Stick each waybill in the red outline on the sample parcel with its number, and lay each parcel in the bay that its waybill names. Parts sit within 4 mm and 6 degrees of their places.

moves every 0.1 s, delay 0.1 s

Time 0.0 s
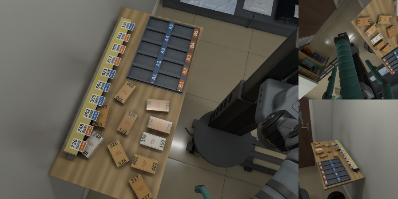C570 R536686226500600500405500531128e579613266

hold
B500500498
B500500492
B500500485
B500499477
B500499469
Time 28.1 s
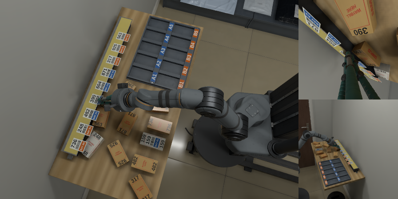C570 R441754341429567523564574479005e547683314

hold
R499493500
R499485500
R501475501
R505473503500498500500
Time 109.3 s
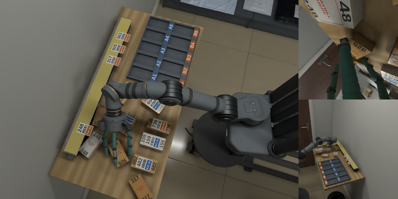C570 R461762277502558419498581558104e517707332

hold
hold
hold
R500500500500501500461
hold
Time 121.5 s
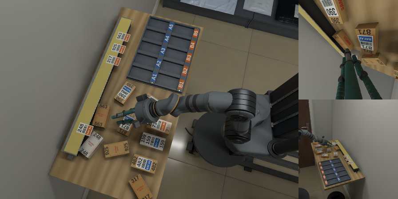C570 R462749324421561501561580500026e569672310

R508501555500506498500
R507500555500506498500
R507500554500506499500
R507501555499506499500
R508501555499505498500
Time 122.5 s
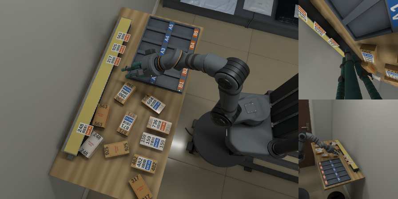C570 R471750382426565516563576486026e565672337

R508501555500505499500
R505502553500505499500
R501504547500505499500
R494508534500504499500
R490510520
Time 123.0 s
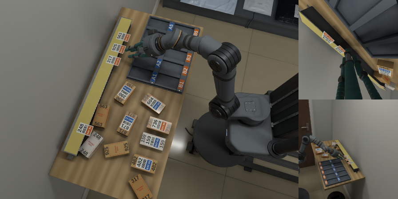C570 R473752408429567522564574480026e560675353

R492507508
R497502503
hold
hold
hold
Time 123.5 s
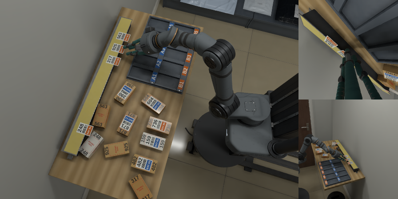C570 R471754410429567522564574480026e558677355

R495504501
R491508503500501500500
R488507504
R487500503
R490495503
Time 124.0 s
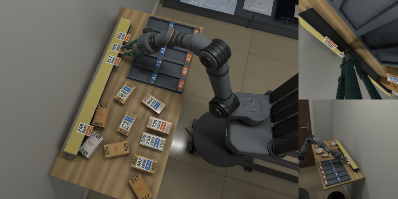C570 R466756412429567523564574479026e555679358

R494492503
R494493503
hold
hold
hold
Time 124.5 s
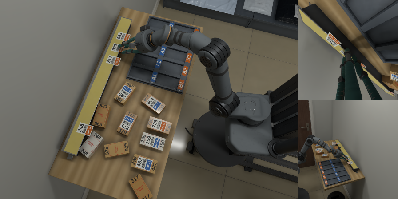C570 R464754413429567523564574479026e555679358

hold
hold
R500500499
hold
hold
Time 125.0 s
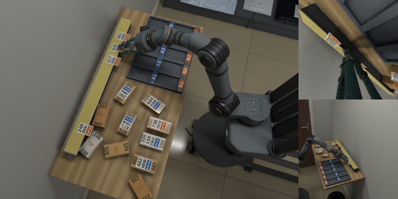C570 R464754412429567523563574479026e555679358

hold
R500500500500500500474
hold
hold
hold
hold
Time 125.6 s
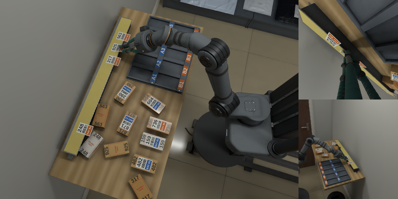C570 R464754413429567523563574479007e555679358

R501500499
hold
hold
hold
hold
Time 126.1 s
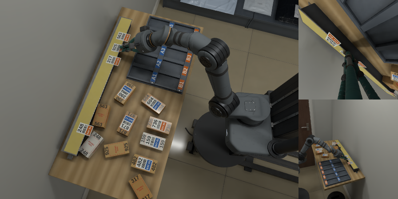C570 R464754412429567523563574479005e555679358

hold
hold
hold
hold
R499501501
hold
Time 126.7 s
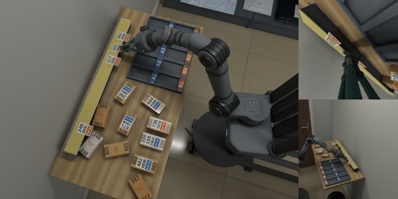C570 R464754412429567523563574479005e555679358

hold
hold
hold
R499492500
R498484500
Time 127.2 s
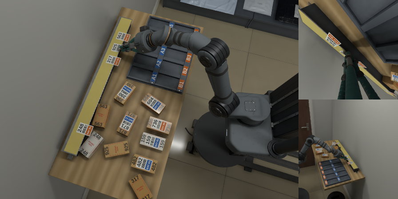C570 R464754412429567523563574479005e555679358

R499474495500499500500
R501469487
R500475470500497498500
R499487452499494496500
R497497443499493496500
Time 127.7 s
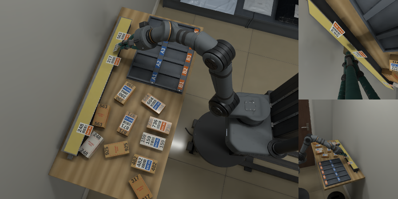C570 R464741404430568520565573481005e559675350

R497502442499493496500
R497503442499494495500
R498503442499494495500
R498503442499493496500
R498503442499493496500
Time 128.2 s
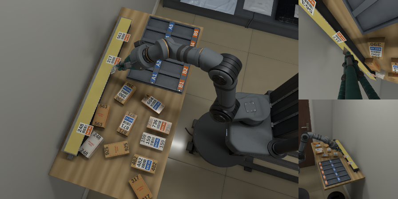C570 R462742373433574512573568488004e562672335

R497503443499493495500
R497502443499493495500
R497502442499493496500
R497502442500493496500
R497502442500493496500
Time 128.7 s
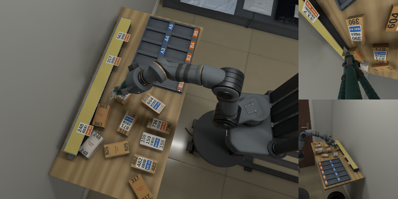C570 R461743342438579502579562497004e561673322

R498503442500494496500
R498503443500494496500
R497502443500493496500
R497503443500493496500
R497503443500493497500
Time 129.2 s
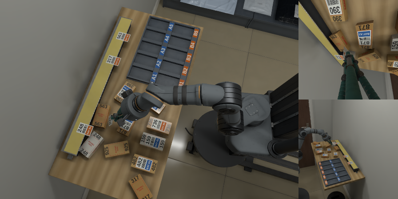C570 R459744311445583496583555507004e557675311

R498503444500494497500
R499505448500494497500
R502511465499496498500
R506516483499498499500
R510516496
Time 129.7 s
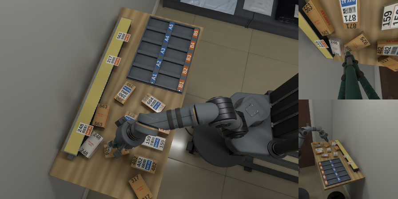C570 R459748286450586491585551515004e554678302

R511513501500499500500
R507508502
hold
hold
hold
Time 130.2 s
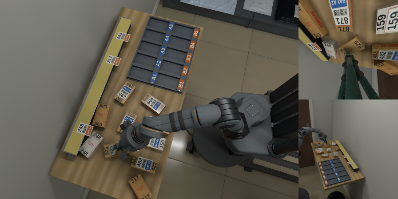C570 R462753286450586490585551516004e556677302

hold
R502503501501500498500
R503506502501500497500
R503508502501500496500
R503508501500500496500
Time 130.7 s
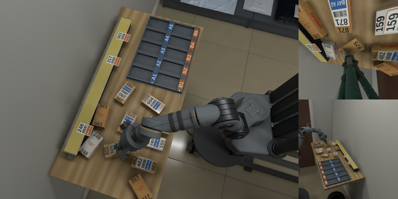C570 R463755287453588491586548516004e555677302

R503508501500500496500
R502508501501500497500
R502508501501500498500
R501508500
R501509499503500500500
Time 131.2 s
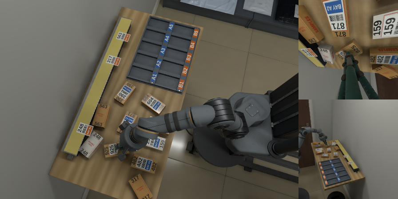C570 R464759287458590492589543517004e552679302

R501509499505500501500
R500505499504500501500
hold
hold
R501504500497500498500
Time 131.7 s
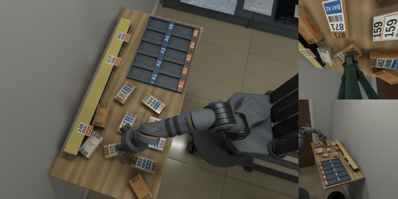C570 R464761287457590496588543519004e553679300

R501504500495500498500
R501503501496500498500
hold
R500503500
hold
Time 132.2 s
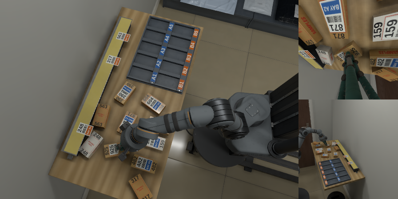C570 R464761287458590492589543517004e552679302

R500503500500500499512
hold
R500502500
hold
hold
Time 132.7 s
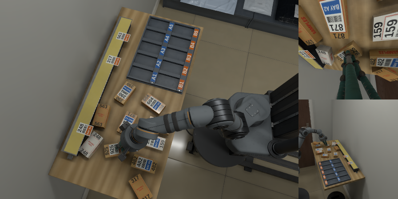C570 R464761287458590492589543517017e552679302

hold
hold
hold
R500503500500501500512
hold
hold
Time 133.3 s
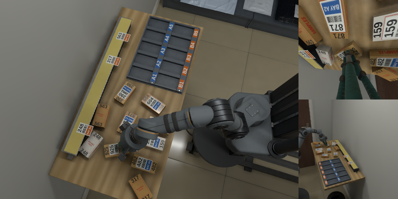C570 R464761287458590492589543517021e552679302

hold
hold
hold
hold
hold
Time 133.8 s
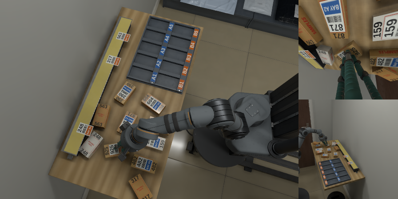C570 R464761287458590492589543517028e552679302

R502500500
R504496501
R508493502500500502500
R511492503499500503500
R509495501499500503500
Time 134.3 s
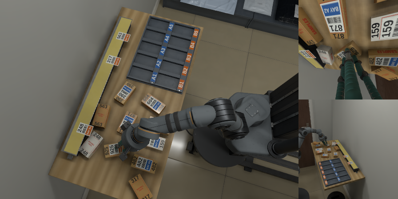C570 R467759288456590492588544517029e556677302

R503498501
hold
hold
R500500500
hold
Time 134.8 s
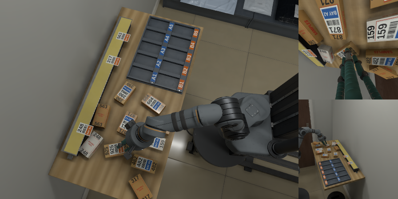C570 R468758288455589492587546516029e558676302

hold
R490500498500500502500
R482501496499500505500
R484506496
R492509499
R497507500
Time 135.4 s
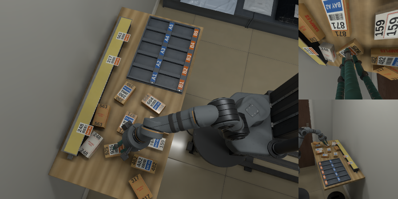C570 R463760287451587491585550516029e554678302

R500503500
R499498500
R495493499
R480493496
R468498494
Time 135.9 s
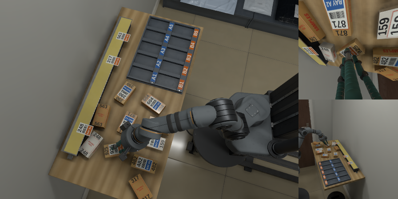C570 R461758287451587491585550516029e552679302

R474507495
R489510498
R499506500
R501504500
hold
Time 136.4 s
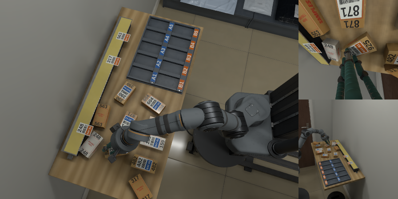C570 R452760285451586491585550516029e545683301

hold
R503491497500502500540
R506480493500504500540
R511479486500509501540
R516488480500515501540
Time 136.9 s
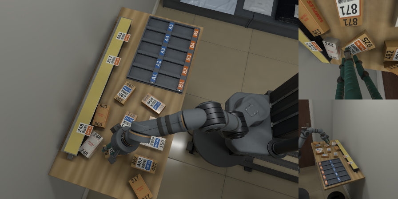C570 R453755283450586493585550512041e549682298

R519496475500518501540
R521499473500519502532
R522499474501519502500
R522500474501518501500
R521500474501518501500
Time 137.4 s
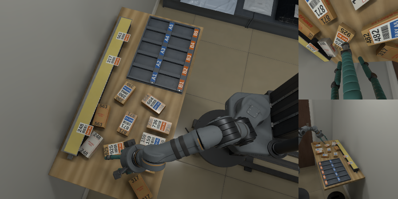C570 R464753270448585509583553484084e557683283

R521500474501519501500
R522500474501519501500
R522500473501518501500
R523501471501517501500
R524502470501517501500
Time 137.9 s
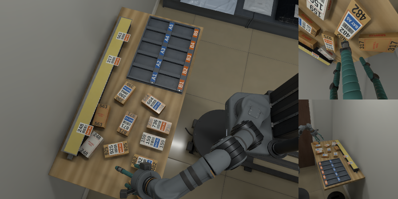C570 R475752256453584527572555458085e559690267

R521505475501517501500
R515507483501515501500
R507505492500509500500
R502502498
hold
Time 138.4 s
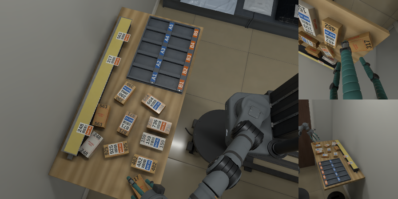C570 R483754246459583539559556442085e557698257

hold
hold
hold
hold
R501510500
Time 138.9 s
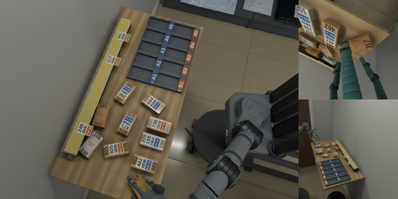C570 R483754246459583538560556443085e557698257

R501520500
R501524500
R501521500
R501512500
R501504500500500500500
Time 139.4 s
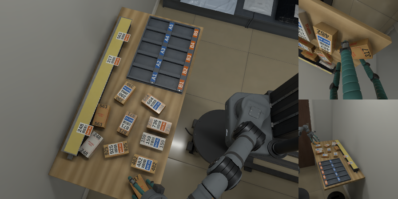C570 R484764246460583539560556443085e558699256

R500500500
hold
R499500500500500500479
hold
R500500500
hold
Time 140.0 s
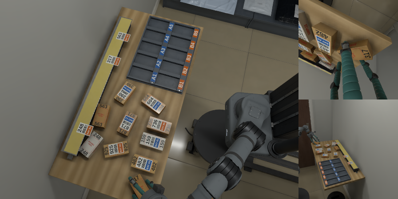C570 R484764246459583539560556443074e558699256

hold
hold
hold
hold
hold
R500501500500500500504
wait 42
R499488500
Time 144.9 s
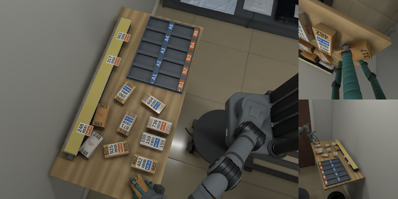C570 R484764246460583539560556443071e558699256

R499477501
R498478502500496500500
R497487502500492500500
R498495500500487500500
R498498499500484500500
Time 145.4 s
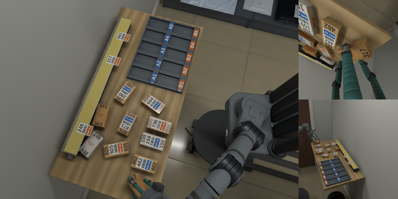C570 R483756247456583534566556450069e560694260

R499499499500482500500
R499500499500482500500
R499501500500482500500
R499500500500482500500
R499500500499482500500
